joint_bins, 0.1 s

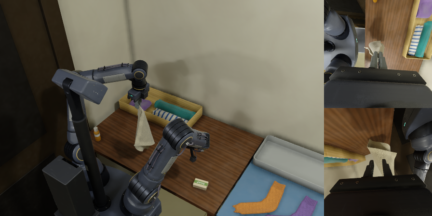R joints 9 14 -6 119 45 66 -115, 364 -118 190, 1 87 -50, -96 14 23, 24. L joints -13 25 48 79 -34 109 -32, 358 50 360, 0 18 -98, 100 -1 0, 3. Torso joints 492. Base. Camera -607 -828 1376, 62 47 -63, 57 -82 -5

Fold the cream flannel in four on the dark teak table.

131 129 128 127 128 131 117 56 128 128 128 128 128 128 128 0 128 128 128 128
